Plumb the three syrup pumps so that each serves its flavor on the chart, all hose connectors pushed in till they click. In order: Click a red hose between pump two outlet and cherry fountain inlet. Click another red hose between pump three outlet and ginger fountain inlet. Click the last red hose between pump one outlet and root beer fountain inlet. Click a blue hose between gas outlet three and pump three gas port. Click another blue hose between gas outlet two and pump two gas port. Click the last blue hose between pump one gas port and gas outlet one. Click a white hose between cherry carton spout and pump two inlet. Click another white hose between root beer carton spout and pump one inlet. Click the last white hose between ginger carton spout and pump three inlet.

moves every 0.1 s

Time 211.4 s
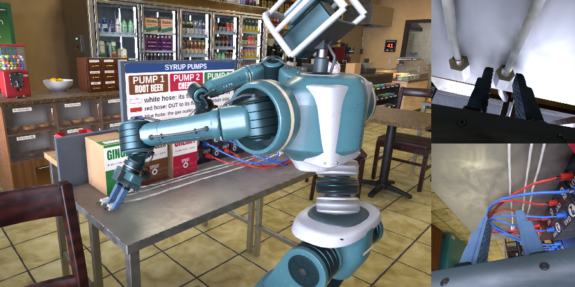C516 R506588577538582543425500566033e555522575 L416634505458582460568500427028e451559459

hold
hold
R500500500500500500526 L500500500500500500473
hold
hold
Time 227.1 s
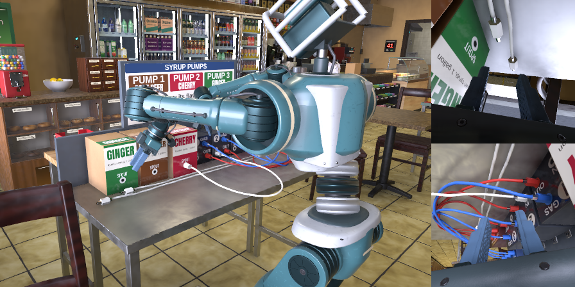C516 R502593601525581553408504538033e561530583 L427608531446582480543506410037e453540471

R496502479500516502500 L474519473500487501500
R493505470500515502500 L473528474501489500500
R493506469500513502500 L476529479501490500500
R496505478501509501500e489502488 L482522489500493501500
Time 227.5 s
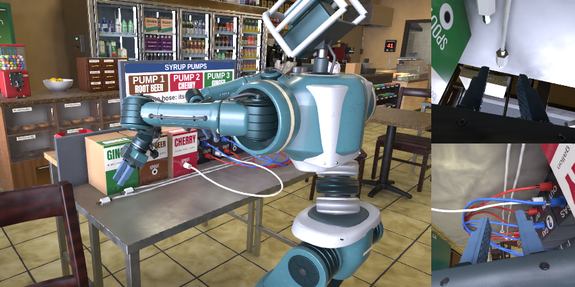C516 R500594589534582547419501558033e554533577 L416619520451582471559506419037e451546467

R499503489500505501500e492497492 L489512498500497501500
Re497497497 L496505500
L499501500
R500500500500500500500
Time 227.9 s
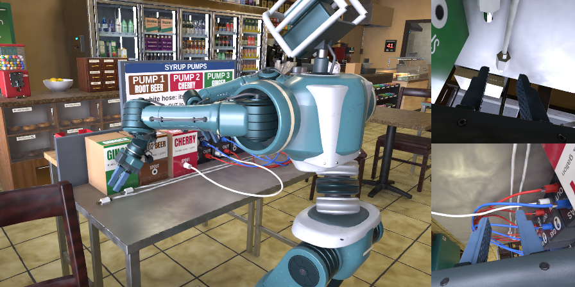C516 R500595586535582545421500562033e552532575 L413622519451581469561507421037e452548468

hold
L499501500500501499494
L498503499499503499500
L496508497497506498500
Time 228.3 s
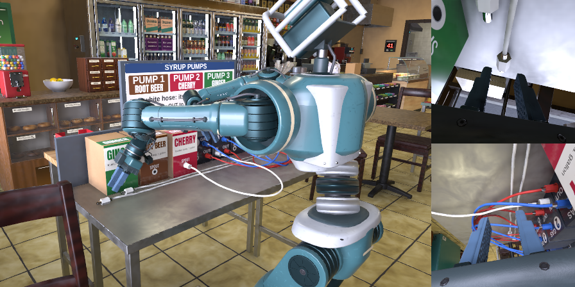C516 R500595586536582545421500562033e552532575 L412623519451582470558505419031e452548468

L493513495496509497500
L490517494496508498500
L488519493498504499500
L489518495
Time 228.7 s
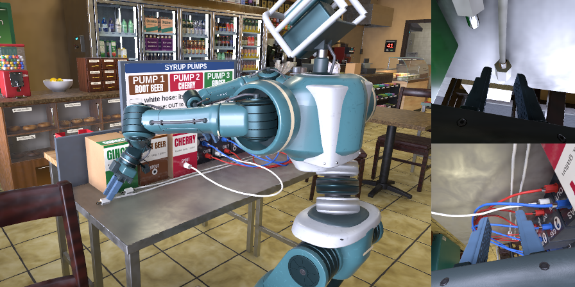C516 R500595586535582545421500562033e552532575 L409630516450582471551500414031e452551467

L492514496
L496508498
L498503499
hold
hold
